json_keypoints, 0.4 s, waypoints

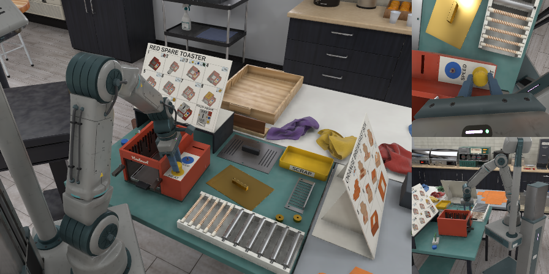R 360 261 147, 18 -11 -98, -52 -85 1, 33. Base. Camera 136 -634 913, 28 77 -58, 94 -35 0
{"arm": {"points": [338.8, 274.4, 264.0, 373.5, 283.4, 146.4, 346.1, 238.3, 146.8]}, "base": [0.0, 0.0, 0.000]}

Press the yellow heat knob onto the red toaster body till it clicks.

{"arm": {"points": [338.7, 273.3, 257.2, 371.1, 279.7, 139.8, 348.6, 242.6, 139.6]}}
